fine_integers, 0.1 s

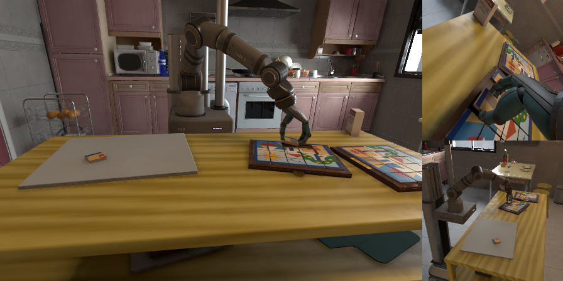R 461 314 858, -5 -14 -99, 29 94 -15, 41, tips 12 13 104, 18 66 105, 3 66 105. Base. Camera 1123 -36 1095, -93 12 -33, 12 99 2
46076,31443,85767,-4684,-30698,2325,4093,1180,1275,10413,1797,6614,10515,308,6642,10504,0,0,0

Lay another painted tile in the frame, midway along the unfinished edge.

46046,31337,85701,-4708,-30796,2217,2607,1175,1749,10357,1791,6345,10496,309,6535,10438,6,7,-1
